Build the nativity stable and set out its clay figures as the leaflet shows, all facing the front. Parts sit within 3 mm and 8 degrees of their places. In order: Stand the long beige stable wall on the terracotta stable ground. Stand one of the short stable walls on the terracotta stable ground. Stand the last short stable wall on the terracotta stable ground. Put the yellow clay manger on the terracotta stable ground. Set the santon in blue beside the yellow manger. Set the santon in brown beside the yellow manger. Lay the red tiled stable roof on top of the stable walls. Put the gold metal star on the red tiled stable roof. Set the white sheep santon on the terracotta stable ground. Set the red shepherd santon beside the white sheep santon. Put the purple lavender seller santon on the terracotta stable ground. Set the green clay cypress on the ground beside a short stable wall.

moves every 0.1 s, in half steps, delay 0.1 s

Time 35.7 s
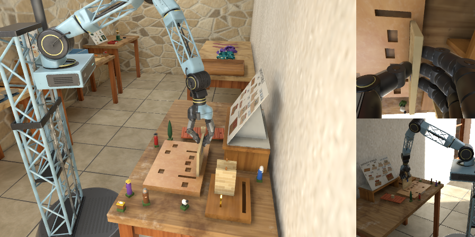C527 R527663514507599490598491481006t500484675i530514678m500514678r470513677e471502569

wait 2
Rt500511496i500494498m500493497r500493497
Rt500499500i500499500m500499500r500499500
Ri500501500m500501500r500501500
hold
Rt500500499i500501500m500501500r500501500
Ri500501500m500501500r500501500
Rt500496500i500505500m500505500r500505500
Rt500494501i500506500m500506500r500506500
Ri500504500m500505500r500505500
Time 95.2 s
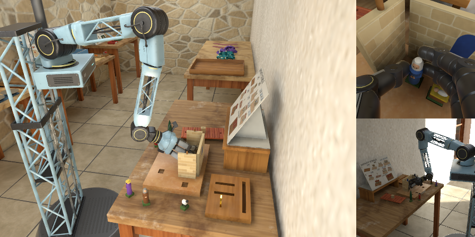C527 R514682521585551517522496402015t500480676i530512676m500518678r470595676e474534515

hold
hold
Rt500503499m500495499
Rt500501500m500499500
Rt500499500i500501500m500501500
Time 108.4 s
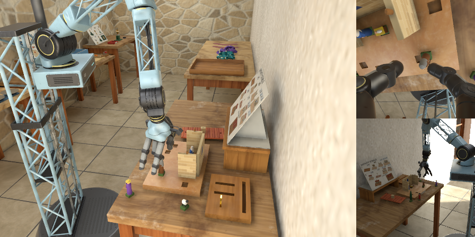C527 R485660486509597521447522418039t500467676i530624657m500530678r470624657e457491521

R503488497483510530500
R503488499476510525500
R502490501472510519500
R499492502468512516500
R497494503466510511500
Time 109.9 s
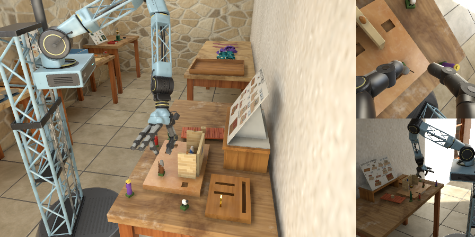C527 R482659487504585448422470445040t500467676i530624657m500530678r470625657e468499577

R491506507485502471500e491466388
R494508511488502468500e497486399
R495510509489502466500e505506417
R493510506491502467500
R493510506491504471500
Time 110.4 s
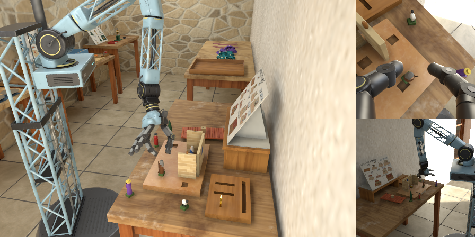C527 R481661488523575438415485450040t500467676i530624657m500530678r470625657e468495557

R493510506494504476500
R492510505497502484500
R492508504499502491500
hold
R499502502
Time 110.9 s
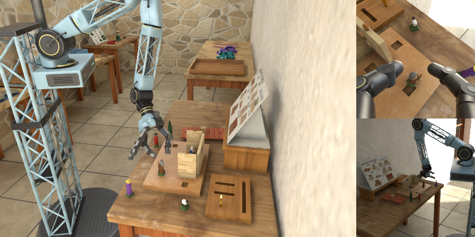C527 R479663489533568435412497453040t500467676i530624657m500530678r470625657e471502550

hold
hold
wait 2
R499500497
hold
hold
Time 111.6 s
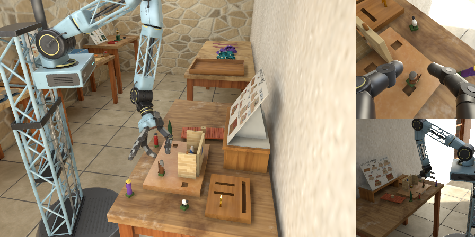C527 R479663489533568435412497453040t500467676i530624657m500530678r470625657e471502550

hold
R497516501498496499500
R495532502497492501500
R497548501499490502500
R500556500500492500500
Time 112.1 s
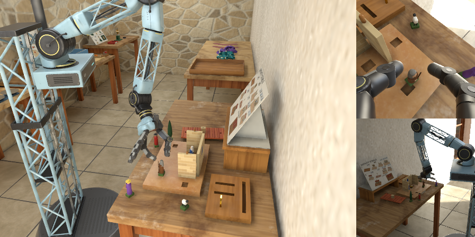C527 R479669489535568436414495449040t500467676i530624657m500530678r470625657e474509549

R498552499
R500540500
R499526502
R497518501
hold
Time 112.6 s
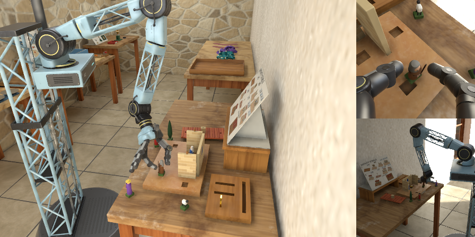C527 R479679489536568436415496447040t500467676i530624657m500530678r470625657e478520547

hold
Rt500502500m500498500
Rt500506500m500495500
Rt500509500m500491500
Rt500511500m500489500
Rt500503499i500499501m500496499r500499501
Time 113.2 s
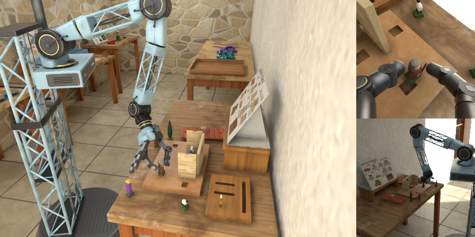C527 R479679489536568436415496447028t500473676i530624657m500525678r470625657e478520546

Rt500505498i500494505m500493497r500496504
Ri500493506m500493497r500493506
Rt500506499i500493506m500492498r500492506
Ri500492506r500492506
Ri500492506r500492506
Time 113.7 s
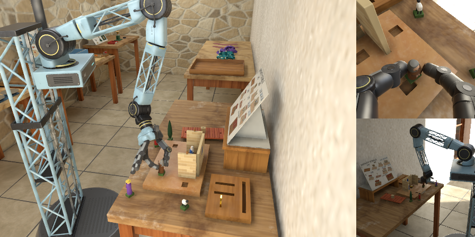C527 R479679489536568436415496447022t500476676i530618663m500522678r470617663e478520546

Ri500492506r500492505
Rt500505498i500492505r500492505
R504492501i500495503r500492505
R511486506500498500500
R522486517i500497502r500494504
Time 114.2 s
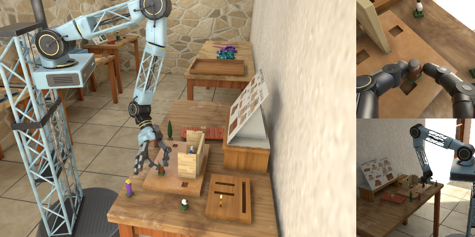C527 R480678489537568436415496447022t500477676i530606671m500522678r470606670e478519547

R535492526500496500500e498488533
R549496533500494500500
R559498537500494500500
R563500532500494500500
R566502522500494500500r500499501
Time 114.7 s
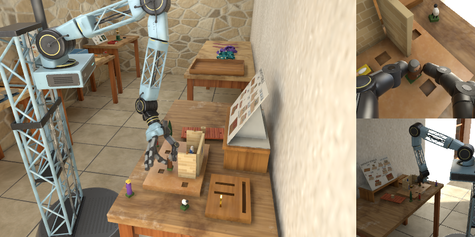C527 R492677497539568438418496443022t500477676i530604672m500522678r470601673e477516556

R560502510500496500500
R552502498
R541504492
R533504491
R524502492i500500499r500501499
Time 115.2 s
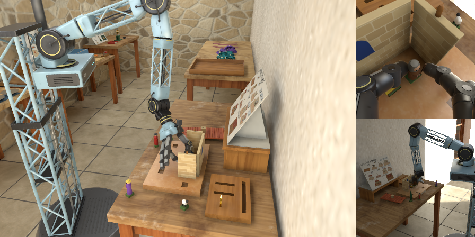C527 R506678498541568439419496441022t500477676i530604673m500522678r470601674e478517558

R515500493e500502504
hold
Ri500497501r500499500
hold
hold
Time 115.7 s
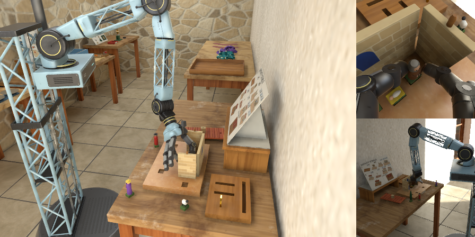C527 R509678497541568439419496441022t500477676i530601673m500522678r470600674e478517558

hold
R497500501501502498500
R497504501
R498508499501502498500
R500510500
R500510500
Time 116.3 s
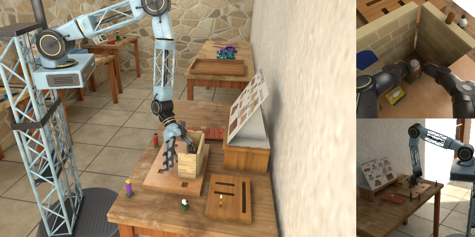C527 R509679497541568439418497442022t500477676i530600673m500522678r470600674e478518558

R500510500
R500510500
R500510500
R500510500
R500510500
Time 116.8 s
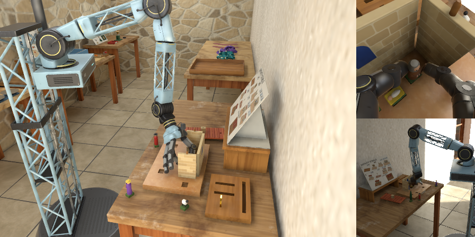C527 R509682497541568439418497442022t500477676i530600673m500522678r470600674e479522557

R500510500
R500498500
R500496500
hold
hold
